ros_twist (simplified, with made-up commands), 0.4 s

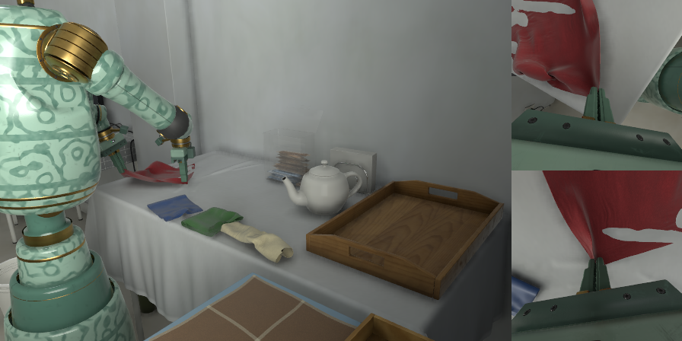R 483 17 22, 0 1 -100, 79 61 1, 2. L 339 190 61, 24 -19 -95, -94 -28 -18, 2. Base. Camera -334 -1142 495, 68 66 -31, 69 -72 -5

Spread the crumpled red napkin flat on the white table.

right_twist: {linear: {x: -0.001, y: -0.015, z: 0.106}, angular: {x: 0.00, y: -0.09, z: -0.18}}
right_gripper: {position: 0.000}
left_twist: {linear: {x: 0.048, y: 0.020, z: 0.076}, angular: {x: -0.28, y: 0.12, z: 0.00}}
left_gripper: {position: 0.001}
cmd_vel: {linear: {x: 0.000, y: 0.000}, angular: {z: 0.000}}
